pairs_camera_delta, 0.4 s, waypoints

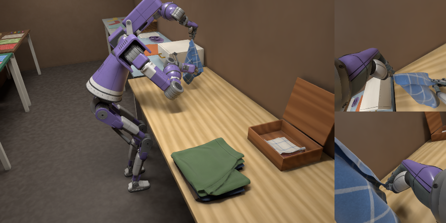R 210 -301 1895, 56 9 82, 80 22 -57, 0, tips 15 41 124, 21 49 125, 5 46 125, -12 47 122. L 177 -519 1833, 6 69 73, -86 40 -31, 0, tips 12 -47 123, 21 -51 126, 3 -50 125, -13 -46 122. Base. Camera 820, -5 -87 -49

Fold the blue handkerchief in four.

R: position x=+16 y=+0 z=-48 rotation rx=-10.9 ry=-6.0 rz=-3.5 thumb thumb_x=+4 thumb_y=+32 thumb_z=-16 index index_x=-2 index_y=-20 index_z=-10 middle middle_x=+0 middle_y=-9 middle_z=-6 ring ring_x=+0 ring_y=+0 ring_z=+0 | L: position x=+1 y=-1 z=+6 rotation rx=-2.0 ry=+2.6 rz=-0.5 thumb thumb_x=+7 thumb_y=-28 thumb_z=-16 index index_x=-2 index_y=+21 index_z=-10 middle middle_x=+1 middle_y=+9 middle_z=-5 ring ring_x=+0 ring_y=-1 ring_z=+0 | base forward=+0 left=+0 turn_left=+0.0
